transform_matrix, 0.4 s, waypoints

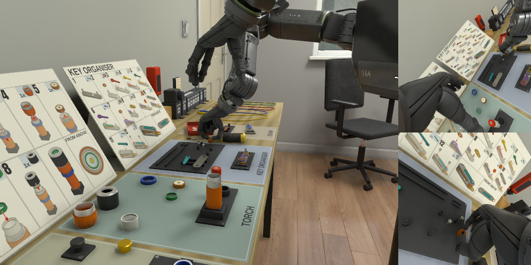R 506 -231 18, 0 0 -100, 78 -63 0, 5, tips 14 26 91, 15 49 92, 6 37 56, -8 35 50, -18 34 45. L 541 92 242, 0 0 -100, -72 70 0, 81, tips 13 10 103, 18 -89 104, 3 -90 105, -11 -90 102, -24 -88 86. Base. Camera 661 693 307, -12 -95 -27, -99 13 -1
right matrix: 0.629 0.777 0.000 0.506 0.777 -0.629 -0.001 -0.231 -0.001 0.000 -1.000 0.018; gripper: 0.005; thumb: 0.014 0.026 0.091; index: 0.015 0.049 0.092; middle: 0.006 0.037 0.056; ring: -0.008 0.035 0.050; little: -0.018 0.034 0.045
left matrix: -0.696 -0.718 -0.003 0.541 -0.718 0.696 0.001 0.092 0.001 0.003 -1.000 0.242; gripper: 0.081; thumb: 0.013 0.010 0.103; index: 0.018 -0.089 0.104; middle: 0.003 -0.090 0.105; ring: -0.011 -0.090 0.102; little: -0.024 -0.088 0.086
base: 0.000 0.000 0.000

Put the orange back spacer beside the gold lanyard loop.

right matrix: 0.548 0.837 0.001 0.477 0.837 -0.548 0.001 -0.189 0.002 0.000 -1.000 0.049; gripper: 0.000; thumb: 0.014 0.029 0.089; index: 0.015 0.046 0.091; little: -0.017 0.034 0.045
left matrix: -0.696 -0.718 -0.003 0.541 -0.718 0.696 0.001 0.093 0.001 0.003 -1.000 0.242
